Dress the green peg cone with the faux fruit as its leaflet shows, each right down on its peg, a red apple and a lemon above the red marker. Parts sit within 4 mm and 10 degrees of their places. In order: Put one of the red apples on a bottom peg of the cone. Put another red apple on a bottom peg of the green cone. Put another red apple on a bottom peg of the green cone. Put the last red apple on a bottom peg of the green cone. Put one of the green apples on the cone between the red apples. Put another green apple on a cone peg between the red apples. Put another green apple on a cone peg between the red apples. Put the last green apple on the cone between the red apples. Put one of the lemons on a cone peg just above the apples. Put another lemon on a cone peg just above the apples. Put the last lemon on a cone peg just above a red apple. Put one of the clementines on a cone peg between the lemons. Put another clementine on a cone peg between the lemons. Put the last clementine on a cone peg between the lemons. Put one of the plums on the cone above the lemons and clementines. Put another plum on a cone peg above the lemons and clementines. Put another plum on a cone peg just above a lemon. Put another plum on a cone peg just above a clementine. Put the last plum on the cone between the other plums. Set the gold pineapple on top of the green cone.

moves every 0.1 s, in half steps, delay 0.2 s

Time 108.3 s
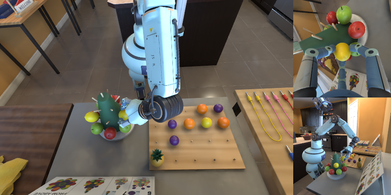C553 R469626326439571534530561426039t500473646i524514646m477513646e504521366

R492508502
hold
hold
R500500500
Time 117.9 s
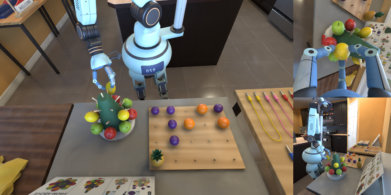C553 R448622363525578442470449419038t500472645i522513645m477513645e464493409

R499508491
R500508493
R499508491
R500508488t500523489i474484484
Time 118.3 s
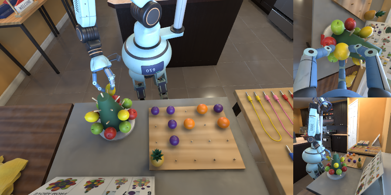C553 R448624362525578442470450419038t500472645i522513645m477513645e463494407

R499508491
R499506491
R499508491
R499508491t500525489i473484484m530482481
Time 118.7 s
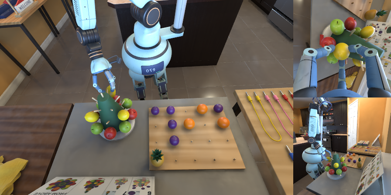C553 R448625360525578442470450419038t500471645i522512645m477513645e462496405

R499508491
R499506491
hold
hold
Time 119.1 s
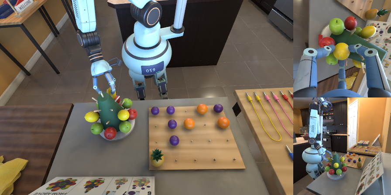C553 R448627358525578442470449419038t500471645i522512645m477512645e461497403

hold
R500500500
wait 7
Rt500519492i479488489m523486487
Rt500507498i492496497m508495497
Rt500499500i501500500m499500500
Rt500497500i503501500m498501500
Rt500496500i504502500m496502500
Rt500494501i507505501m494504501
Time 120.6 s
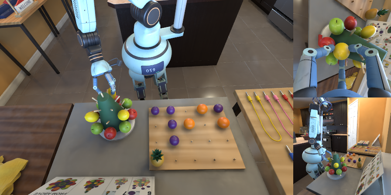C553 R448627358525578442470449419042t500469646i524513645m475514646e461497403

Rt500494501m494504501
Rt500497500
R499498503
R496484512t500501500
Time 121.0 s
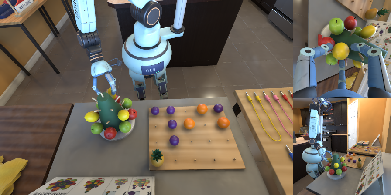C553 R448627358525578442470449419056t500463646i531518646m469517646e461497403

R492468521
R498460524503498501500
R514460522507496500500
R537460515512492500500
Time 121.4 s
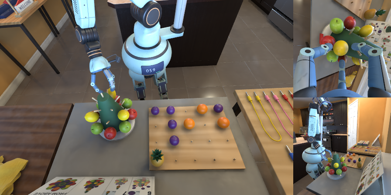C553 R447621362525578443470450419056t500464646i531518646m468518646e465493408

R562462506516486500500
R585468497520484502500
R598474487520482502500
R601480481517482501500
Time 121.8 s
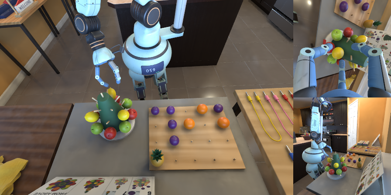C553 R460613364529584455478460411056t500464646i531518646m468518646e481486415

R602488475516482500500
R602494471513482499500
R602498468512484500500
R601502466512484500500
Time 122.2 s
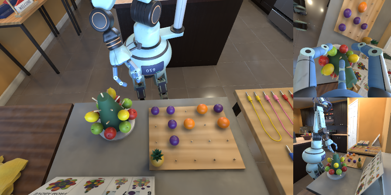C553 R480611360532589468489470405056t500464646i531518646m468518646e491484419

R602504463509484499500
R602508463509486499500
R600512464507488500500
R602514463505488501500
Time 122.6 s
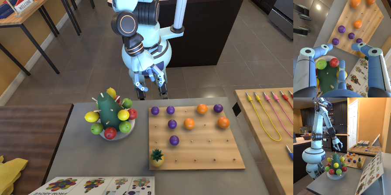C553 R503611353534592480501478402056t500464646i531518646m468518646e495485417

R602516463505488501500
R602520463504490500500
R600524464503490501500
R600528467504490502500
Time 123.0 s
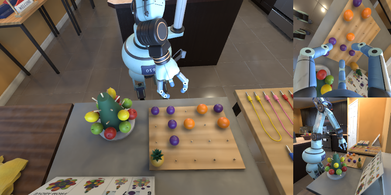C553 R528615345533594488510484402056t500464646i531518646m468518646e502489406

R600532464502492503500
R600536464501494502500
R600538467501494502500
R595540468499492503500
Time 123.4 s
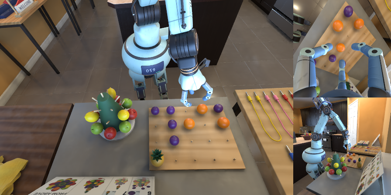C553 R549622338530595492517487402056t500464646i531518646m468518646e511496395

R593544469498492504500
R585552471
R571554475498496501500
R551552483
